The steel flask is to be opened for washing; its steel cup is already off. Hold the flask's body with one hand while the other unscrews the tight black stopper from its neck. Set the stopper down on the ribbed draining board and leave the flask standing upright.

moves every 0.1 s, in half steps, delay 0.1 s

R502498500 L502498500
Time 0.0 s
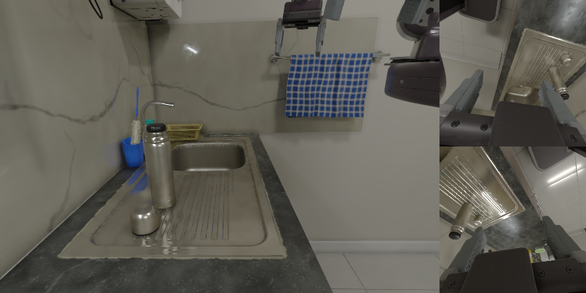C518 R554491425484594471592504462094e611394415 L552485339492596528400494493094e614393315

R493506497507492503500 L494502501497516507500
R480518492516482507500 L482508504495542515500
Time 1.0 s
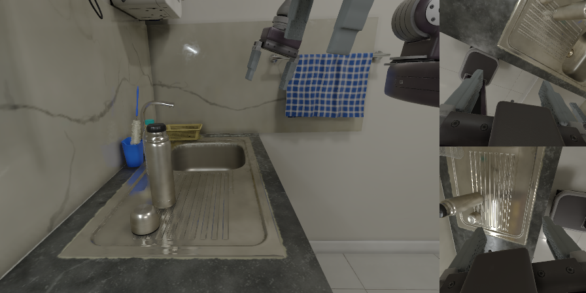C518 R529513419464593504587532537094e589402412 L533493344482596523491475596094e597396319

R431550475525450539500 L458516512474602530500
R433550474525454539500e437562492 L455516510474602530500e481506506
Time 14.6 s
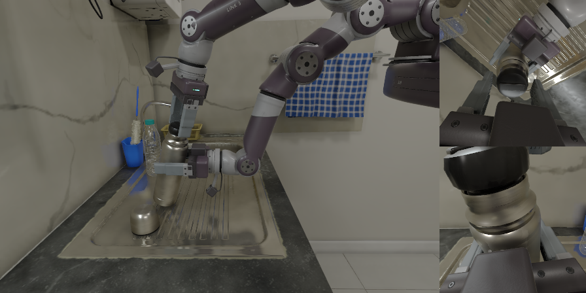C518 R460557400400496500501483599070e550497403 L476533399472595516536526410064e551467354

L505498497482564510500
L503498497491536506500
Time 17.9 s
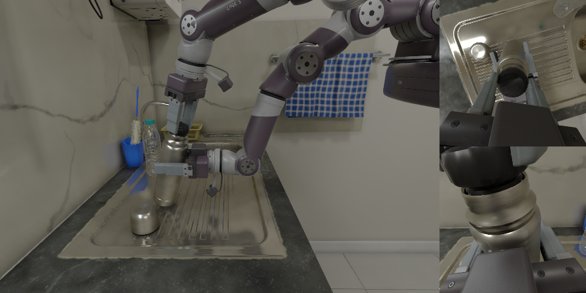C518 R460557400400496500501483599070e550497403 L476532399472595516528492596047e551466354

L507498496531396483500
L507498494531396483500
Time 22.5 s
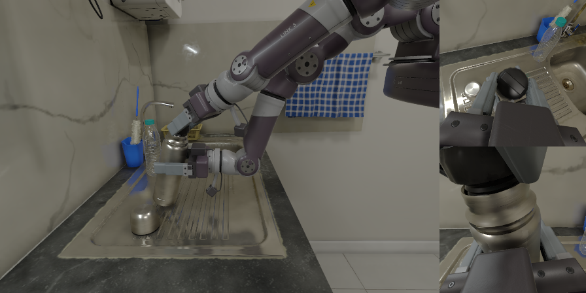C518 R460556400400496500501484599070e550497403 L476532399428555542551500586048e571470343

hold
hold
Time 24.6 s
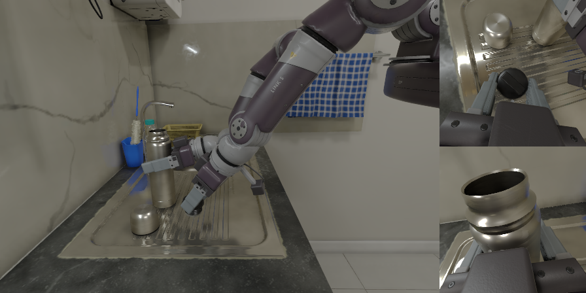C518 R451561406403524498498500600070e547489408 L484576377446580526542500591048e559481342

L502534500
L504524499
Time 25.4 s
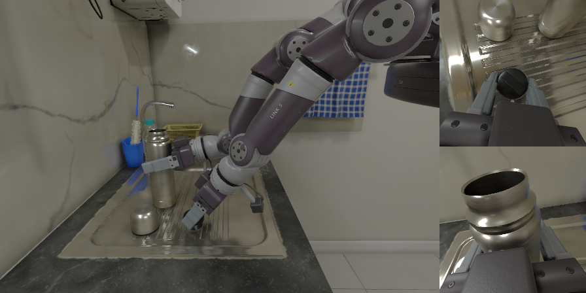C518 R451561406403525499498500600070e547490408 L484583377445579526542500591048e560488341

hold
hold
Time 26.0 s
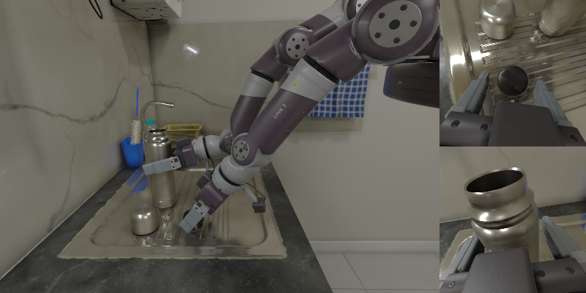C518 R455560406403525498498500600094e547484408 L486580376445580525542500591075e564484340

R580466510499502486500 L540422468501500504500
R582460518499504478500 L536416461499500504500
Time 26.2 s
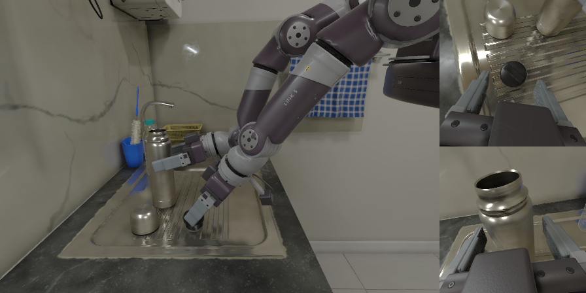C518 R461558407404527499498500600094e547480408 L489575374444579526542500591075e566480338

R576454526499506469500 L526424461499498504500
R569450534499506461500 L515442468499498504500
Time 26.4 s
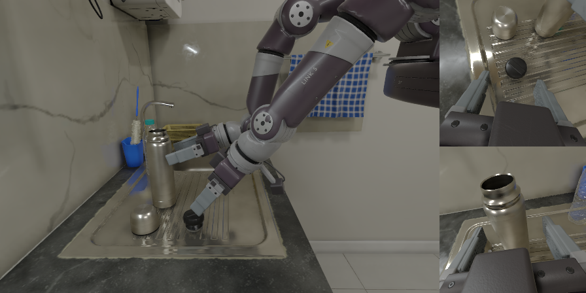C518 R472552409407538500500500600094e549462410 L494564369442578525542502591075e573469333

R557454534499506461500 L507462478499500504500
R539464528501506467500
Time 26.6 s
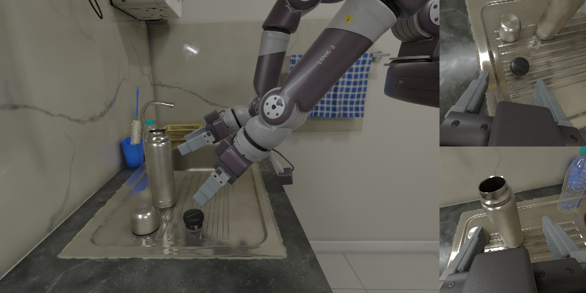C518 R479547413414550502503501600094e552450412 L495558366441577525542503591075e575466332

R523476519501506477500
hold
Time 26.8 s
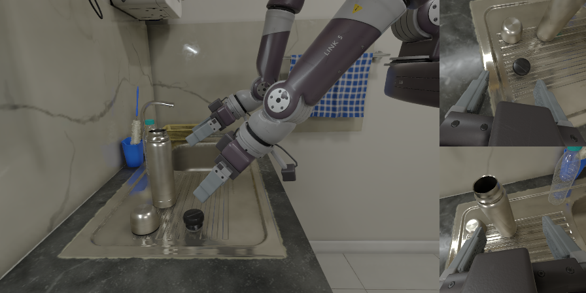C518 R482544416420559504505500600094e554443413 L495557365440576525542503591075e575465332

L502498498
hold
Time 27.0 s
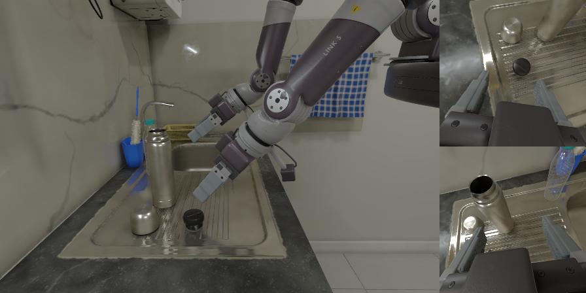C518 R483543416421561505506500600094e554443413 L495557365441576525542503591075e575465332

R504496499
R504496499
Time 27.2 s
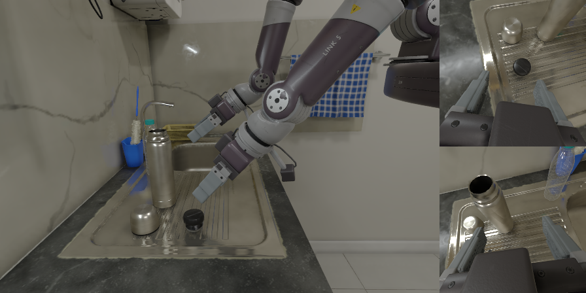C518 R483543416421561505506500600094e555443413 L495557365441577525542503591075e576465332

hold
hold
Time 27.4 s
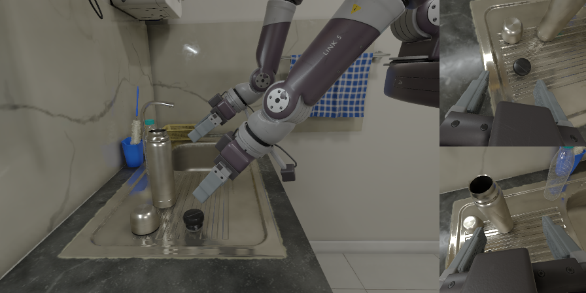C518 R483543416421561505506500600094e555443413 L495557365441576525542503591075e576465332

L502498500
hold
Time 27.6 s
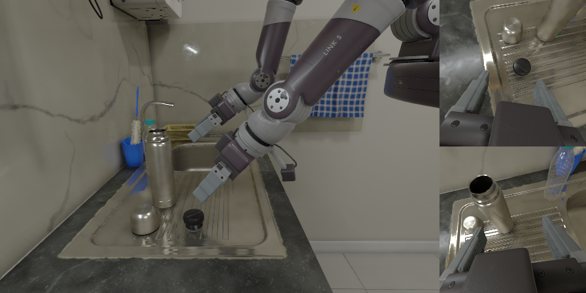C518 R483543417421561505506500600094e555443413 L495557365441576525542503591075e576465332

hold
hold
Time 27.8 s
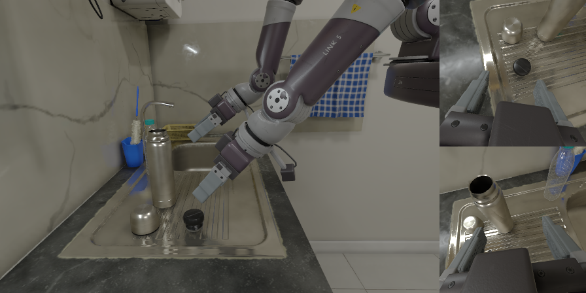C518 R483543416421561505506500600094e555443413 L495557365441577525542503591075e576465332

hold
hold
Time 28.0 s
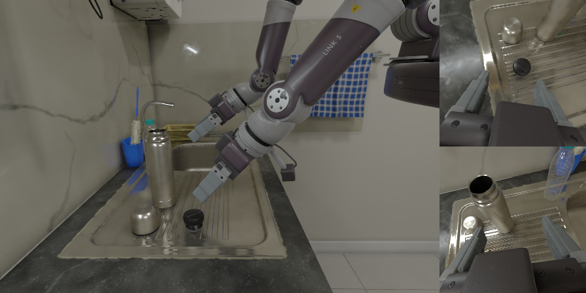C518 R483543416421561505506500600094e555443413 L495557365441576525542503591075e576465332

done
